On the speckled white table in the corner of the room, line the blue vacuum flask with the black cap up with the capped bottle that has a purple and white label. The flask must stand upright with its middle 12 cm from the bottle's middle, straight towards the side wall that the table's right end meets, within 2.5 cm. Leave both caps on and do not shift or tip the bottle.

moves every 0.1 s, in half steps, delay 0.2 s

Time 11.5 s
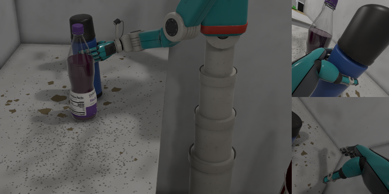C529 R464595632500600500400500507063t510492581i514569582m503570583r492570580l481569568e517578667 L455643592407517531532501595063t512508581i514427580m503428581r492428580l480432567e527615567

Lt499513491i500486490m500490494r500490493l500491493
Lt501509494i500491494m500494497
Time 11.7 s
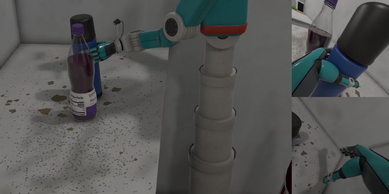C529 R464595632500600500400500507063t510492581i514569582m503570583r492570580l481569568e517578667 L455643592407517532532501595063t511511580i514426579m503425579r492425578l480428566e527615567

Lt499505495i500499500r500498499l501497497
Lt499500499i500501501r500502502l501500500
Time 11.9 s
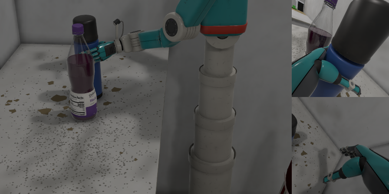C529 R464595632500600500400500507063t510492581i514569582m503570583r492570580l481569568e517578667 L455643592407517532532500595063t511520575i514415572m503417574r492418573l480422561e527615567

Lt499493504i500503502m500502501r500504503l501502502
L511498493i500502501l501502502
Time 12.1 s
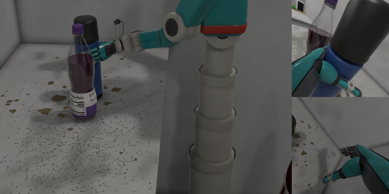C529 R464595632500600500400500507063t510492581i514569582m503570583r492570580l481569568e517578667 L455643592407517532532500595063t511522573i514415572m503417575r492417572l480421559e528615567

L528498489t500493504i500502501m500502501l501502502e514512476
L548496482t500503498i500499500m500499499r499500500l500500499e524518456
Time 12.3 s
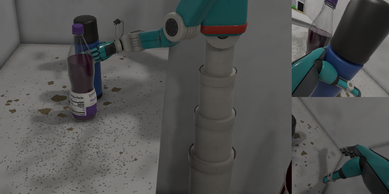C529 R464595632500600500400500507063t510492581i514569582m503570583r492570580l481569568e517578667 L455643592407517532532500595063t510519575i514416573m503418575r492419574l481422560e528615567

L566492474i500501501r500497497l499497497e537520445
L576488473l499497497e549518445
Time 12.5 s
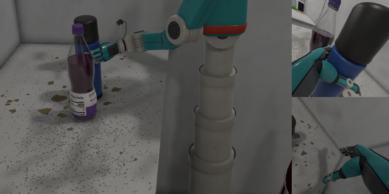C529 R464595632500600500400500507063t510492581i514569582m503570583r492570580l481569568e517578667 L459643590407517532532500595063t510515577i514417573m503419576r492420575l481423561e529617564

L578484474i500501501r500497498
L567484477
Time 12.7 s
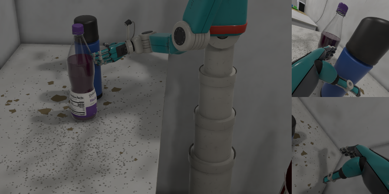C529 R464595632500600500400500507063t510492581i514569582m503570583r492570580l481569568e517578667 L466642588407518532532500595063t510519574i514417574m503418575r492419573l481422560e533619558

L552484482
L532490489
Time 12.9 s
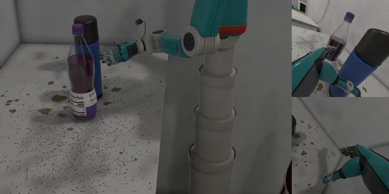C529 R464595632500600500400500507063t510492581i514569582m503570583r492570580l481569568e517578667 L474640585407518532532500595063t510520574i514418574m503418574r492417572l480420559e539621553

L513494494
hold
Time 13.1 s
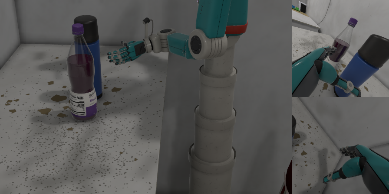C529 R464595632500600500400500507063t510492581i514569582m503570583r492570580l481569568e517578667 L479639584407518532532500595063t510520574i514417574m503417574r492417572l480420558e544621549

hold
hold
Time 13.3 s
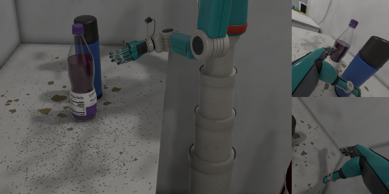C529 R464595632500600500400500507063t510492581i514569582m503570583r492570580l481569568e517578667 L479639583407517532532500595063t510520574i514417574m503417574r492417572l480420558e545621548

hold
hold
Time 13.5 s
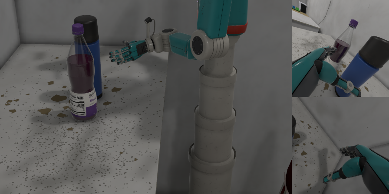C529 R464595632500600500400500507063t510492581i514569582m503570583r492570580l481569568e517578667 L479639583407517532532500595063t510520574i514417574m503417574r492417572l480420558e545621548

hold
hold
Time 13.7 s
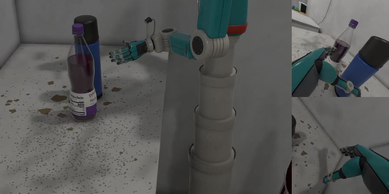C529 R464595632500600500400500507063t510492581i514569582m503570583r492570580l481569568e517578667 L479639583407517532532500595063t510520574i514417574m503417574r492417572l480420558e545621548

hold
hold
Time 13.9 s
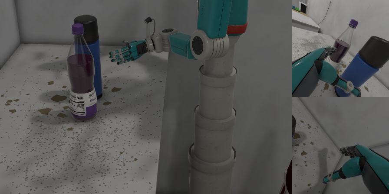C529 R464595632500600500400500507063t510492581i514569582m503570583r492570580l481569568e517578667 L479639583407517532532500595063t510520574i514417574m503417574r492417572l480420558e545621548

done
